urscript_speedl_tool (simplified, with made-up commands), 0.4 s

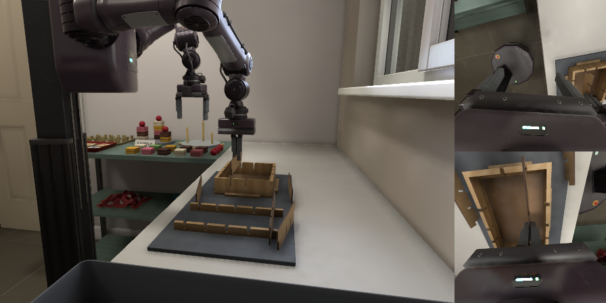R 31 200 934, 0 100 0, -98 0 19, 2. L -136 91 1173, -1 100 0, 89 0 -46, 110. Base. Camera 301, 0 19 98, 100 0 0

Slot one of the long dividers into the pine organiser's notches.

right: speedl(in_tool([0.002, -0.001, 0.010, 0.00, 0.00, 0.00]), a=5)
right: rq_move(254)
left: speedl(in_tool([0.000, 0.000, 0.000, 0.00, 0.00, 0.00]), a=5)
left: rq_move(0)
set_base([0.000, 0.000, 0.000])
